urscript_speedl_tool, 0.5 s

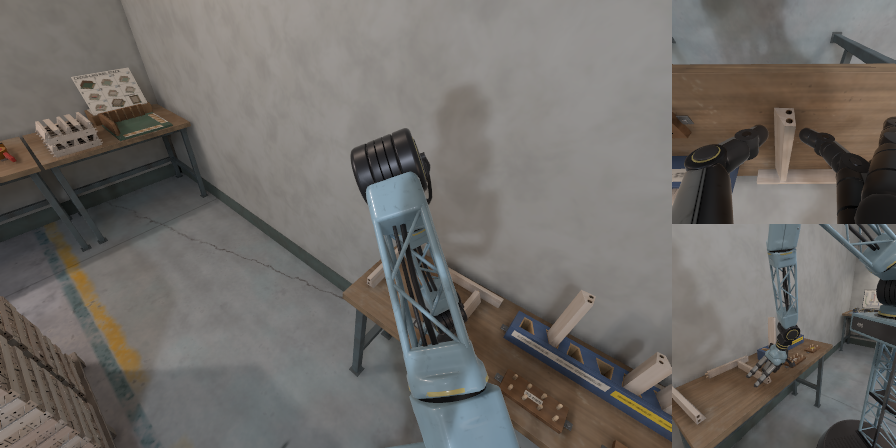R 361 948 554, 27 91 30, -70 -4 72, 41, tips 0 -33 176, 30 125 157, 0 31 178, -30 124 158. Base. Camera 1022, 0 64 77, 100 0 0

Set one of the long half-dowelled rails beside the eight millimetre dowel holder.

speedl(in_tool([-0.003, 0.003, 0.071, 0.00, 0.00, 0.00]), a=5)
rq_move(188)
set_thumb([0.000, 0.002, -0.001])
set_index([0.000, 0.000, 0.000])
set_middle([0.000, -0.003, 0.000])
set_ring([0.000, 0.000, 0.000])
set_base([0.000, 0.000, 0.000])
